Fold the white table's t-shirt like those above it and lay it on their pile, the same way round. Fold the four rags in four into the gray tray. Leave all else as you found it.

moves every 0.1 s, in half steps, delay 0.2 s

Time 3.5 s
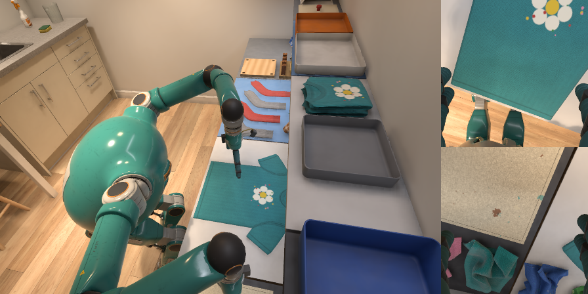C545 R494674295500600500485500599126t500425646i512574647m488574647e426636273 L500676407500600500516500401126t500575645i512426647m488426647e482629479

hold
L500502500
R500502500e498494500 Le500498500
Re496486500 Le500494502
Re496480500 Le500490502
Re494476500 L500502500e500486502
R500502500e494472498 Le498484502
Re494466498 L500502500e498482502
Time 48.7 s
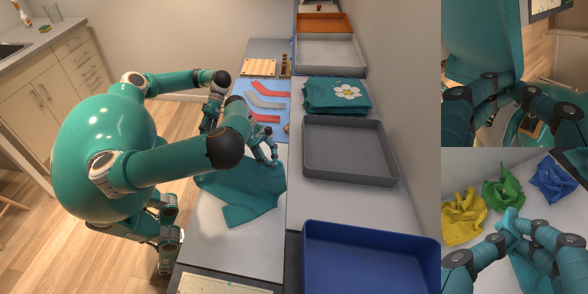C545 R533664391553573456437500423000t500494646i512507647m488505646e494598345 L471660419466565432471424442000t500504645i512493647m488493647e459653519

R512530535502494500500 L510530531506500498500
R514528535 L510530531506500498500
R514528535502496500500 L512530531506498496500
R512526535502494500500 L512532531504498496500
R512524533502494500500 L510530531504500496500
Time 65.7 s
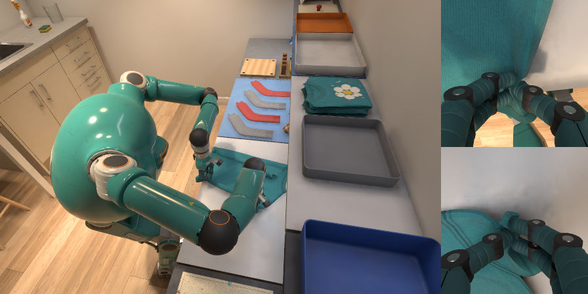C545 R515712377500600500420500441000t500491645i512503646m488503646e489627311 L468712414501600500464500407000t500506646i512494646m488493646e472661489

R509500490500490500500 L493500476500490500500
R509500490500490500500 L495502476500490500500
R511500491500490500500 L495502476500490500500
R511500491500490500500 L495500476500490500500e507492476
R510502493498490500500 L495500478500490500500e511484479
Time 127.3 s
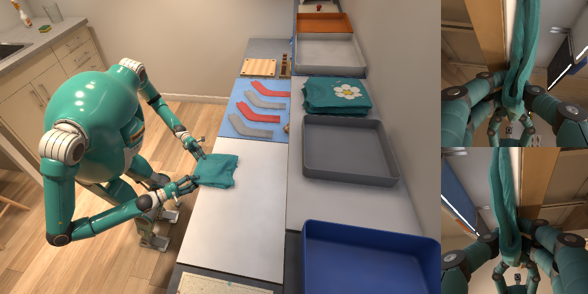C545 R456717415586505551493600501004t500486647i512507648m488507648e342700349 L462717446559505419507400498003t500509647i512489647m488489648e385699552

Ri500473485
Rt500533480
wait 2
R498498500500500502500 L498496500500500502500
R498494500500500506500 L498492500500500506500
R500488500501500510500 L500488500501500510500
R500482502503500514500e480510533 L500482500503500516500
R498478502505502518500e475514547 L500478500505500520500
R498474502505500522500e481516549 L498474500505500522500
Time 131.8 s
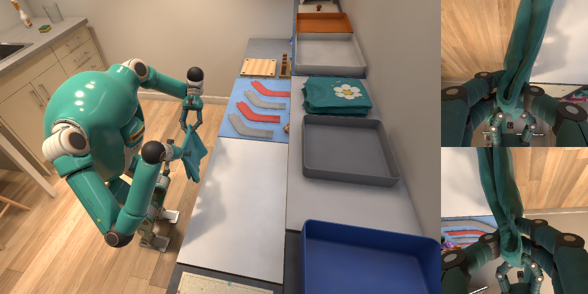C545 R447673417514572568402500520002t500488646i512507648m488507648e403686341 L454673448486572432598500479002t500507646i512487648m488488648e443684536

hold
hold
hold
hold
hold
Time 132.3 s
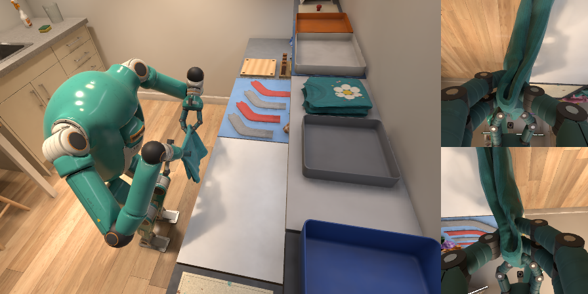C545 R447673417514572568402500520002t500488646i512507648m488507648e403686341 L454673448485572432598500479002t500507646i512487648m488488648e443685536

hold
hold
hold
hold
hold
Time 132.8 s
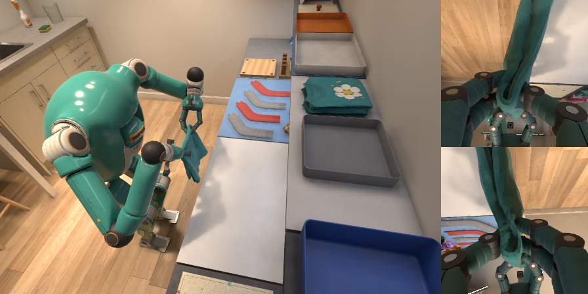C545 R447673417514572568402500520002t500488646i512507648m488507648e403686341 L454674448485572432598500479002t500507646i512487648m488488648e443685536

hold
hold
hold
hold
hold
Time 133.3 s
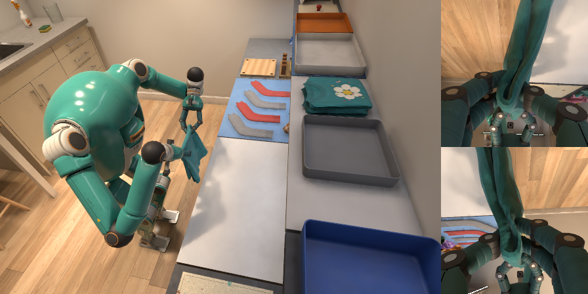C545 R447673417514572568402500520002t500488646i512507648m488507648e403686341 L454674448485572432598500479002t500507646i512487648m488488648e443685536

hold
hold
hold
hold
R500506500502500502500 L502506500500498502500
R502514498502500506500 L502514500500498506500
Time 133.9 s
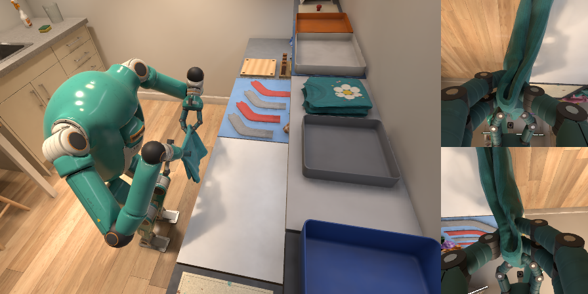C545 R447673417514572568402500520002t500488646i512507648m488507648e403686341 L454674448485572432598500479002t500507646i512487648m488488648e443685536

R504522498503500510500 L502522500499500512500
R506526498505500514500 L504526500501500516500
R508526498505502516500 L508526498501500518500
R510524497505502516500 L512522497501500518500
R516518497505500516500 L518518497503500516500
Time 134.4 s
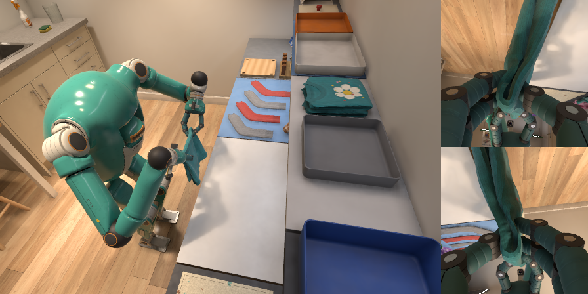C545 R448679417507571571403489520002t500488646i512507648m488507648e401688341 L455679448478570432597511480002t500507645i512487648m488488648e440687537

R524514495505500516500 L524514495503500514500
R532510494503500514500e518486495 L532510494501500514500
R535508492503500514500e521476485 L537508492501498514500
R539506490503502514500e523478491 L539506492503498514500
R541506490505502514500 L541506492503500514500e525480489
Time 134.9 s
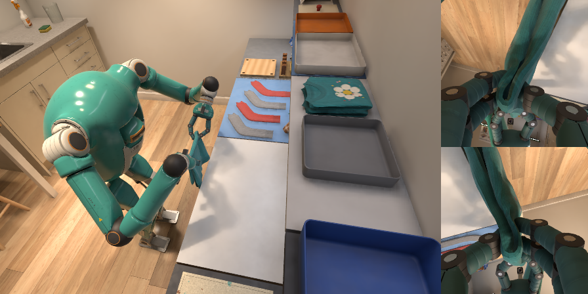C545 R454683416498568573405476519002t500488646i512507648m488507648e403687342 L460683447469568434595524480002t500506645i512487648m488488648e442687534

R541508490505500514500 L541508492501500514500e528472498
R539510490503500512500 L541510492501498514500e524478493
R537512492503502514500 L538512494501498516500
R535512492503502514500 L534512494501500514500
R535514492505502514500 L532514494503500514500
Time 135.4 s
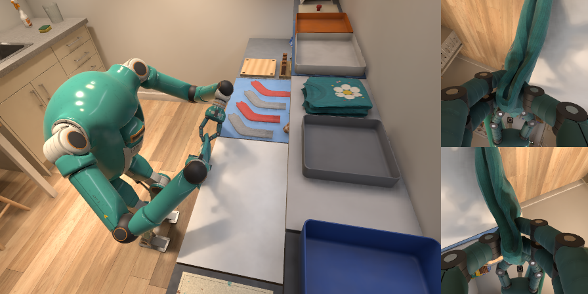C545 R465685413488564576410461519002t500488646i512507648m488507648e411683344 L472685444459564435590539481002t500506645i512487648m488488648e449682530

R533514492505502514500 L533514492503498514500
R532514494505502514500e522482505 L533516492501498514500
R532516494503502512500e522476499 L532516494501498514500
R533518492503502512500e524478505 L532516494501498516500
R531518492505500514500e525486513 L530518494501498516500e519484481
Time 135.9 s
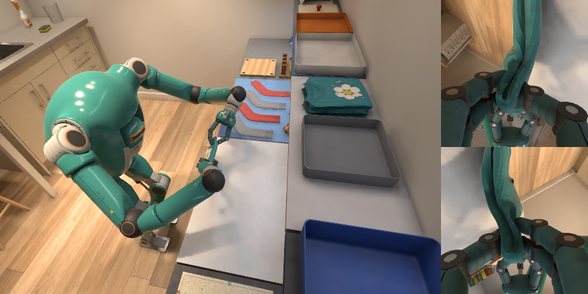C545 R473689412482559579415450518002t500488646i512507648m488507648e416680346 L480689443452559435585550482001t500506645i512487648m488488648e453680525

R528518494505500514500 L530518494501498514500e521476487
R528520494503502514500 L530520496501498514500e519480483
R526520494503502510500 L528518496501498510500
R524524493504502508500 L524524495502498508500
R524522493502502506500 L524522495500498506500
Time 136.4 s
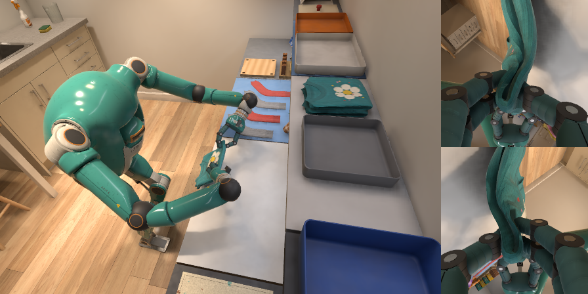C545 R481694410475553581423439516002t500488645i512507648m488507648e422675349 L488694441445553435577561484001t500506645i512487648m488488648e458675520

R524524495502502506500 L524524495500500506500
R524526495502502506500 L524526495502500506500
R522528493502502506500 L524528495502498506500
R522528495502502504500 L522530495500498506500
R520528495502502504500 L520530495500498506500
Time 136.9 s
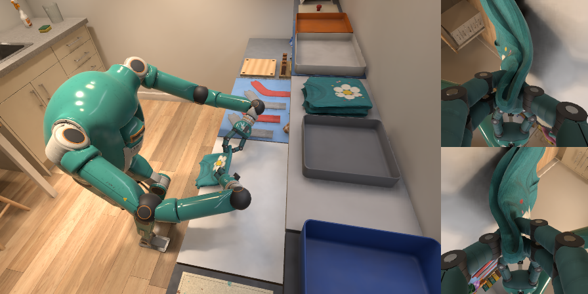C545 R488700409473549583427434515002t500488645i512507648m488507648e428672355 L494700440442550435574566485001t500506645i512487648m488488648e461672512

R518526495502502506500 L518526497500498506500
R516524497502500506500 L516524497502498506500
R512520497502500504500 L512520497
R508514498 L508514498500500502500
R504508498 L504508500
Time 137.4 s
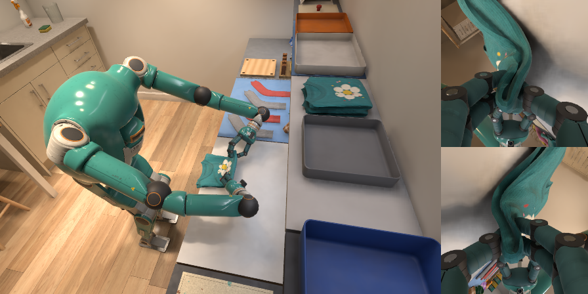C545 R493707408471546584430430514001t500488645i512507648m488507648e435667363 L499707439440546434570570486001t500506645i512487648m488488648e464667502

hold
hold
hold
hold
hold
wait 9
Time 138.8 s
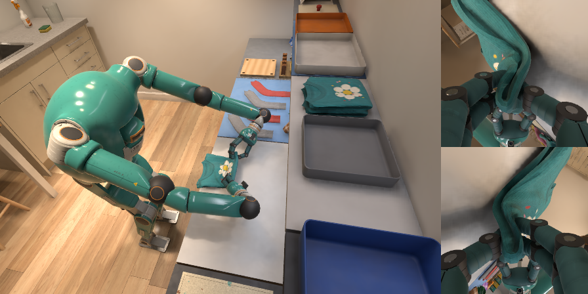C545 R493709407471546584431430514002t500488645i512507648m488507648e438664366 L500709439440546434570570485001t500506645i512487648m488488648e465664498

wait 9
R498500500 L498500502500500502500t500470481
R494502500502500502500t500523488i500482490m500483490 L496502504t500479487i500519490m500519490
R494504498t500503496i500502496m500501496 L496502504502500502500t500501497i500503496m500502496
R494504498500500504500t500488500i500517499m500516499 L496502504502500502500t500518500i500489498m500489498
Rt500484500i500519499m500518499 Lt500521501i500487500m500487499
Rt500483501i500519500m500518500 Lt500521501i500485501m500485500
Rt500492500i500508500m500508500 Lt500509500i500493500m500493500
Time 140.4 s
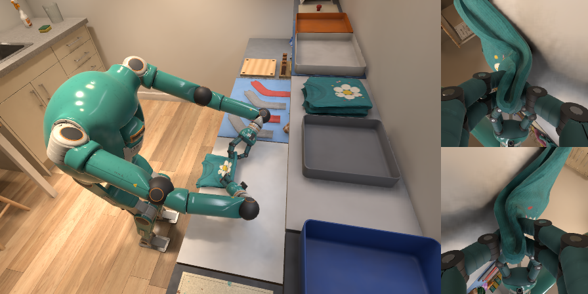C545 R492709407470545584432428514008t500486644i512512646m488512646e437665365 L499709439439545435569571486008t500511644i512486646m488486646e465665499

Rt500499500i500502500m500502500 Lt500502500i500498500m500498500
Lt500498500i500501500
hold
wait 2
R500500494t500495500i500505500m500505500 L502500506t500504500i500495500m500495500
R501500486500500498500t500492500i500508500m500508500 L505500512t500508500i500492500m500492500
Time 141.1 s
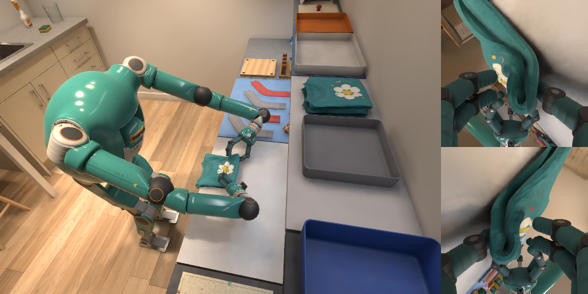C545 R492709407470545584432428514036t500473645i512527646m488526646e437665365 L499709439439545435568572486037t500527645i512474647m488474646e465665499

R499498476500500496500 L511500523498500498500
R500498468500500496500 L514498529498500496500
R498498464498500496500 L514496533498500494500i500498500
R498496466498500496500 L512496533500500494500
R498496472498500494500 L508496527500500494500
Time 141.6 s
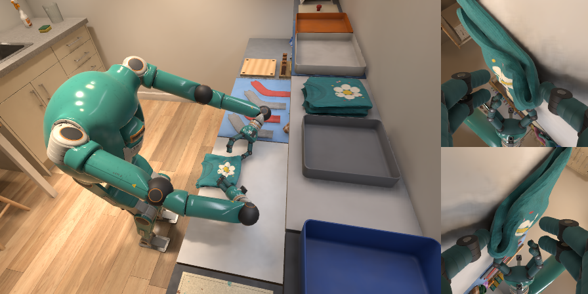C545 R492709401472545584430430514051t500465645i512534646m488534646e437663364 L501709445440546434570570485051t500535645i512467647m488466646e466664500

R499494478498500494500 L507494520498500494500
R499494486497500490500 L503494512499500490500
R498492496495498484500 L500492506499502482500
R494490498491498477500 L496488504499502478500
R492484500491498475500 L494486504499502476500
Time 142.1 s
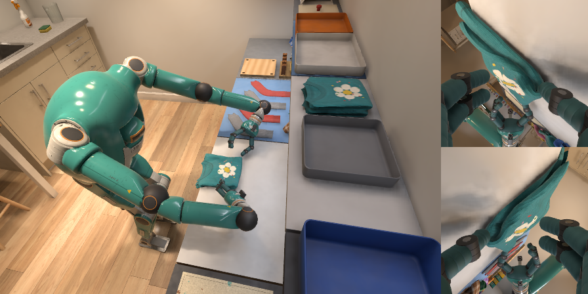C545 R492708396475550583425436516052t500465645i512534646m488534646e434664358 L503708450444550434575564485052t500535645i512466647m488466646e465665507

R488482501491498475500 L490482503497502474500
R488480503491498475500 L488478503497502474500
R486476503491498477500e466520472 L486476503497502474500e478520543
R484474503491498477500 L484476503499502474500
R482476503491498477500 L482476505499502478500
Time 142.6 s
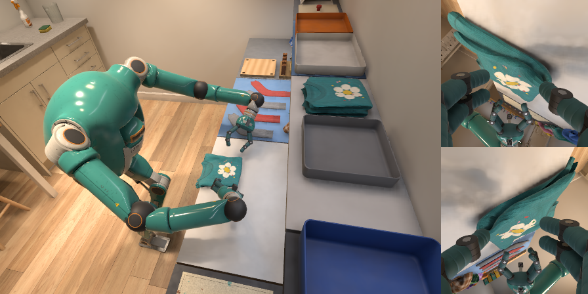C545 R489703396487562577411458519052t500465645i512534646m488534646e422672345 L501702451457562434589542482052t500535645i512466647m488466646e459672523

R484478503493498482500 L482478503497502482500
R486484503495498486500 L486484503499502484500
R490488503497498490500 L492488502499502490500
L496494500500500496500
L498498500
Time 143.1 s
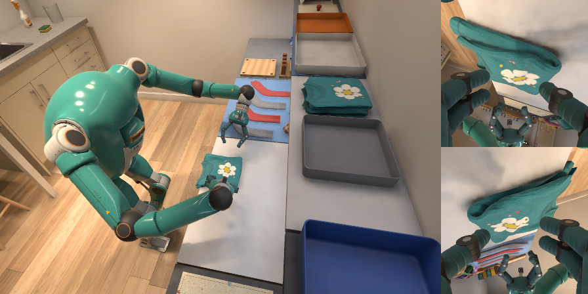C545 R485698396496568573406473520052t500465645i512534646m488534646e416674340 L497698452467568435594527480052t500535645i512466647m488466646e456673530

L500500500500500500500
hold
hold
R502500506498500498500 L498500494500500498500
R503500512496500494500 L497502486500500494500
R503504520494500492500 L493504478503502490500
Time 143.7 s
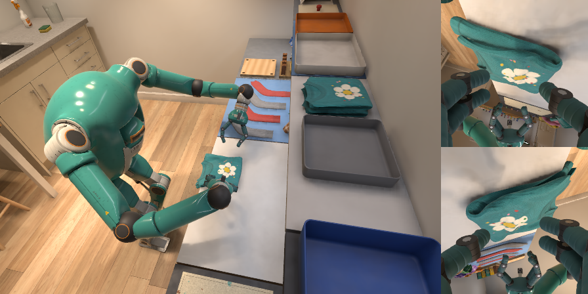C545 R485697397497568573405474520052t500465645i512534646m488534646e416674340 L497697452468569435595526481052t500535645i512466647m488466646e455673531

R503506526491498489500 L492506473503502486500
R504510528489498485500 L492508469503500482500
R504512528489500483500 L490512469505500480500
R503516526489500485500 L490514471505500480500
R503516524489498485500 L491516475505502480500
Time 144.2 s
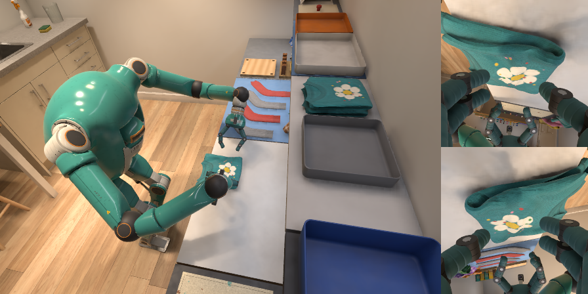C545 R486699403503574568403486520052t500465645i512534646m488534646e416675341 L495699445476574437597514480052t500535645i512466647m488466646e455675530

R503518520489498485500 L493520480505502484500
R501522514491500487500 L495522486503500486500
R501526510 L497526490
R500528508 L498528492
R500530506500500500500 L498528494
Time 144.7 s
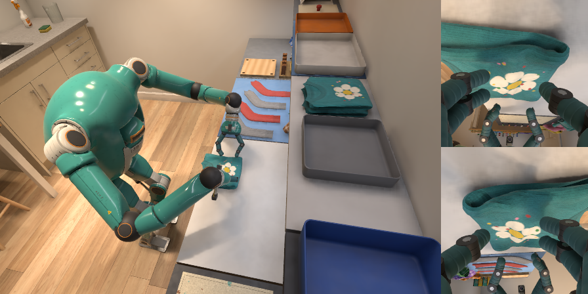C545 R487705408513579561402500520052t500465645i512534646m488534646e414678342 L493705439488579440598500480052t500535645i512466647m488466646e453677529

R502528504 L498528496
R500522504 L498524498
R500516502 L500516500
R500510500 L500508500
Ri500500501
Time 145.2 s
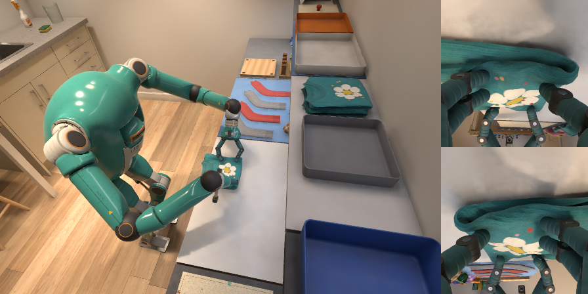C545 R487711409513579561402500520052t500465645i512534646m488534646e413680343 L493711438487579440598500480052t500535645i512466647m488466646e452680529

hold
Li500499500
hold
R498502500 L498500500
R494502500 L496500500
R490502501 L492500502
R486502503 L488500503
R484502503 L488500503
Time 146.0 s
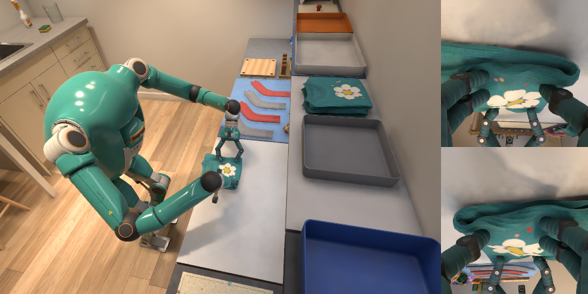C545 R487711409513579561402500520051t500465645i512534647m488534646e413681343 L492712438487579440598500480052t500535645i512466647m488466646e451680529

R484502503 L486500503
R484502503i500502500 L486502503
R484502503i500503500 L486502503
R484502503 L488500503
R484502505e488510501 L488500503
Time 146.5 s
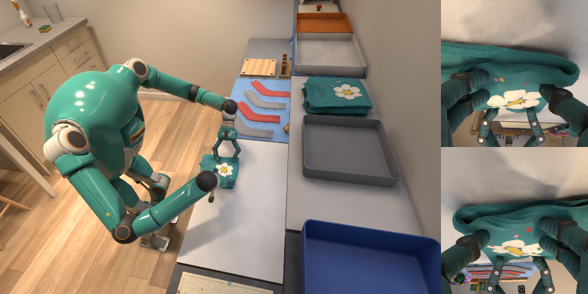C545 R483712410513579561402500521051t500465645i512533647m488534646e410682342 L489712439488579440598500480052t500535645i512466647m488466646e450681531

R484502505i500503501 L488500503
R486502503i500503501 L488500501
R490502501 L492500502
hold
hold
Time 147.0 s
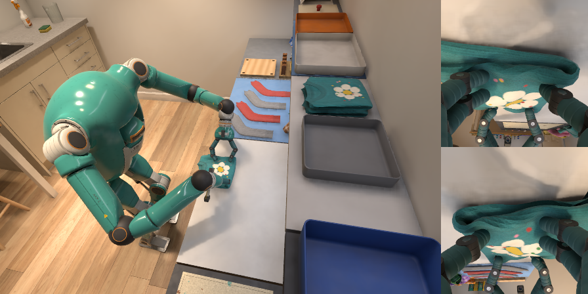C545 R479712411513579561402500521052t500465645i512534647m488534646e407683341 L485712440488579440598500480052t500535645i512466647m488466646e448682533

hold
hold
Ri500503500
hold
hold
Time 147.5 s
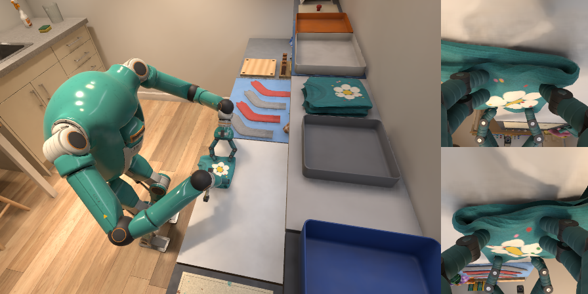C545 R478712411513578561402500521052t500465645i512534647m488534646e407683341 L485712440488579440598500480052t500535645i512466647m488466646e448682533

Ri500503501
hold
hold
hold
hold
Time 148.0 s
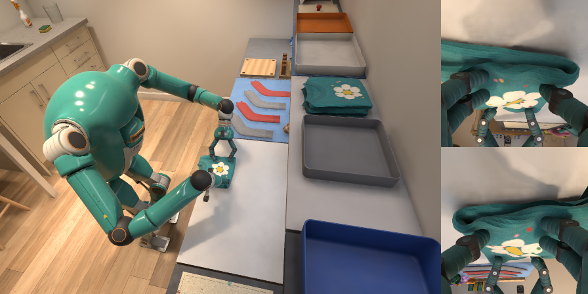C545 R478712411513578561402500521052t500465645i512535647m488534646e407683341 L485712440488579440598500480052t500535645i512466647m488466646e448682533

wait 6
Ri500502500 Li500499501
hold
Lt500503500i500497500m500497500
L500494500500500498500t500511500i500487500m500489500e496504498
L500486502500500494500t500517500i500478499m500483500
L498476506498500492500i500479499
L497466510497500488500i500492499
L497464512497500484500i500501500
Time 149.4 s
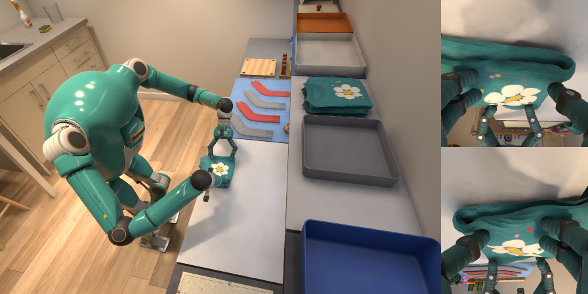C545 R478712411513578561402500520052t500465645i512535646m488534646e407683341 L485709441490579439598496480083t500550646i512447647m488452647e447682534

L495468516497500482500i500504500
L491478518493500480500
L489486517491502477500
L485492519491502475500
L481492523492502473500
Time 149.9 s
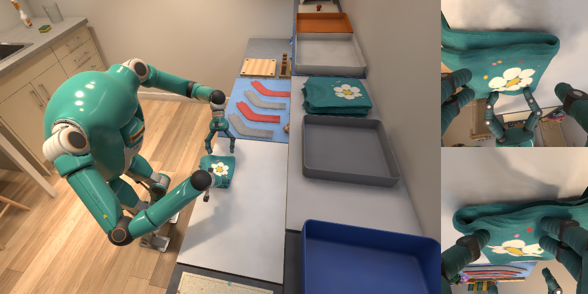C545 R478712411513578561402500520052t500465645i512535646m488534646e407683341 L483701445504576435595478480087t500552645i512448646m488449646e443681542

L477494525492502473500
Ri500501501 L477494525494502474500
L475496525492500473500
L473496524492500473500
L471498524491502475500
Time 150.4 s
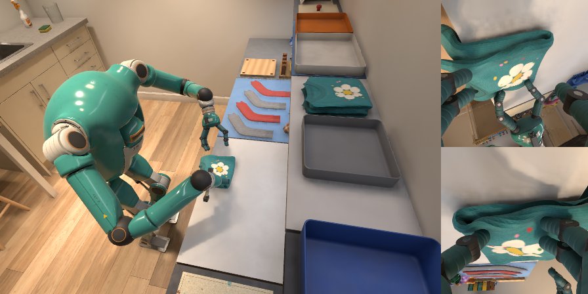C545 R478712411513578561402500520052t500465645i512534647m488534646e407683341 L479699450520569431588456481087t500552645i512448646m488449646e434683551

L473498524491502475500
L473500522492502473500
L475502521492502473500
Ri500502500 L477504521494500474500
L479508521494498474500
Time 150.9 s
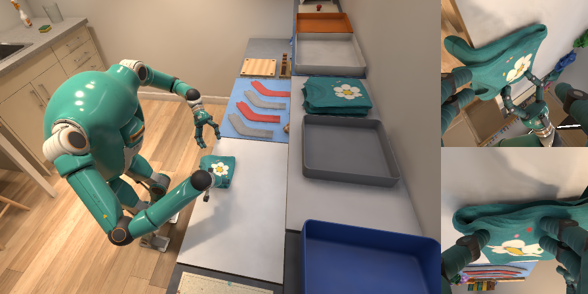C545 R478711411513578561402500520052t500465645i512534647m488534646e407683341 L471698457534557425574434484087t500552645i512448646m488449646e416684562

L477516521496498474500
L477522521496500474500
L477530519496500474500
L479538519496498474500
L481540517496498474500
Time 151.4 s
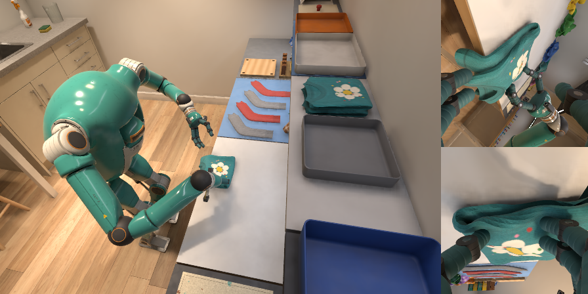C545 R478711411513578561402500520052t500465645i512534647m488534646e407683341 L465702462547543423555418488087t500552645i512448646m488449646e396685567

L483540515496498474500
L487540511496498474500
L492540508496496474500
L496536500496492474500
L498534494497490476500
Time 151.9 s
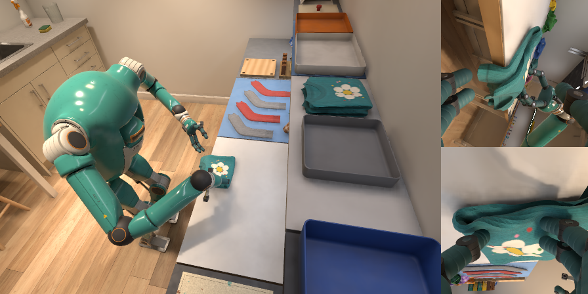C545 R478712411513578561402500520052t500465645i512534647m488534646e407683341 L461712466557526422533406493087t500552645i512448646m488449646e381684568

L501532490497490478500
L501530488497490482500e480530465
L503524488499492486500e492522473
L503516490501494490500e499516482
L502508494500498494500e501508490
